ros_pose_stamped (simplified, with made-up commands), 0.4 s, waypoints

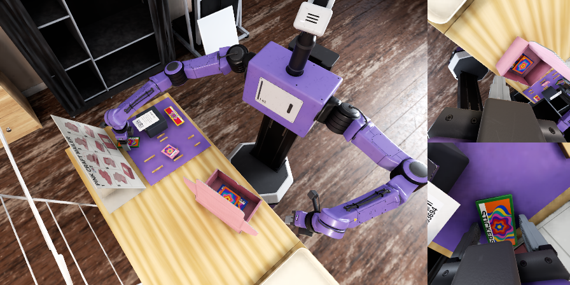R 580 -524 822, 0 0 -100, 75 66 0, 76. L 471 302 1013, 2 -43 -90, 46 -80 39, 0. Base. Camera 841 223 2000, -39 -30 -87, -63 77 2
right_pose: {position: {x: 0.5800, y: -0.5240, z: 0.8216}, orientation: {x: -0.410, y: -0.912, z: -0.002, w: 0.001}}
right_gripper: {position: 0.0760}
left_pose: {position: {x: 0.4712, y: 0.3024, z: 1.0129}, orientation: {x: 0.948, y: 0.233, z: -0.041, w: 0.215}}
left_gripper: {position: 0.0000}
base: {forward: 0.0000, left: 0.0000, turn_left: 0.000}

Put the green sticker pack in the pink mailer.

right_pose: {position: {x: 0.5800, y: -0.5240, z: 0.8246}, orientation: {x: -0.410, y: -0.912, z: -0.002, w: 0.000}}
right_gripper: {position: 0.0510}
left_pose: {position: {x: 0.4710, y: 0.3025, z: 1.0130}, orientation: {x: 0.948, y: 0.233, z: -0.041, w: 0.215}}
